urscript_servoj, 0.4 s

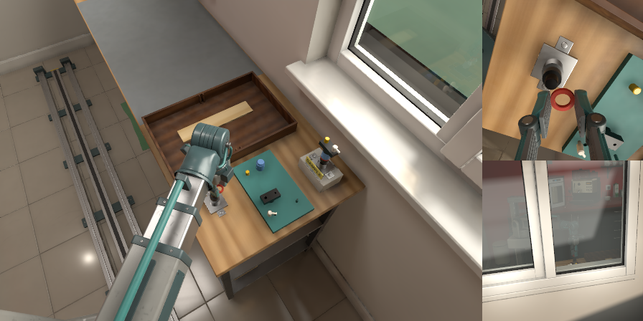R joints -61 94 60 45 0 -93 104, 327 492 879, 1 0 -100, 68 73 1, 26. Torso joints 580. Base. Camera 316 92 1659, 10 52 -85, 98 -20 -1
servoj([-1.0608, 1.6347, 0.060, 0.045, -0.0061, -1.6281, 1.8116])
rq_move(185)
set_torso([0.580])
set_base([0.000, 0.000, 0.0000])

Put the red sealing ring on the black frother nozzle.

servoj([-1.0833, 1.6209, 0.054, 0.039, 0.0001, -1.6159, 1.8175])
rq_move(255)
set_base([0.000, 0.000, -0.0001])
